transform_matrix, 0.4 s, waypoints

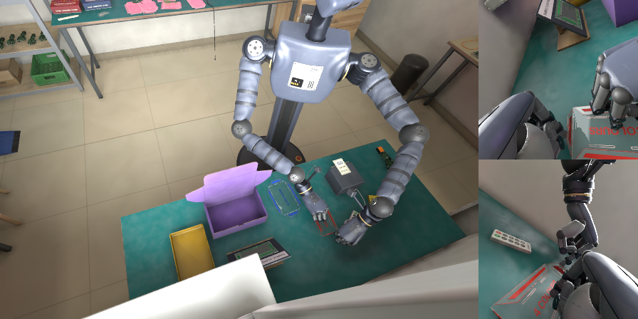R 582 186 790, 27 39 -88, 66 59 47, 0, tips 21 44 80, 17 48 125, 6 44 74, -10 41 66, -22 39 60. L 648 242 807, -11 -4 -99, -81 58 6, 0, tips 22 -44 81, 18 -47 124, 6 -44 74, -10 -40 66, -22 -39 60. Base. Camera 1010 -158 1784, -54 -5 -84, -18 98 6
right matrix: -0.699 0.661 0.274 0.582 0.709 0.587 0.391 0.186 0.098 0.467 -0.879 0.790; gripper: 0.000; thumb: 0.021 0.044 0.080; index: 0.017 0.048 0.125; middle: 0.006 0.044 0.074; ring: -0.010 0.041 0.066; little: -0.022 0.039 0.060
left matrix: -0.576 -0.810 -0.107 0.648 -0.812 0.583 -0.041 0.242 0.095 0.063 -0.993 0.807; gripper: 0.000; thumb: 0.022 -0.044 0.081; index: 0.018 -0.047 0.124; middle: 0.006 -0.044 0.074; ring: -0.010 -0.040 0.066; little: -0.022 -0.039 0.060
base: 0.000 0.000 0.000

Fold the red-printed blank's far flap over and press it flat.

right matrix: -0.695 0.670 0.262 0.583 0.712 0.592 0.378 0.185 0.098 0.449 -0.888 0.777; index: 0.017 0.047 0.124; middle: 0.006 0.043 0.075; little: -0.023 0.039 0.059
left matrix: -0.574 -0.816 0.064 0.634 -0.806 0.550 -0.219 0.238 0.144 -0.177 -0.974 0.802; index: 0.017 -0.048 0.124; ring: -0.010 -0.041 0.067; little: -0.023 -0.039 0.059
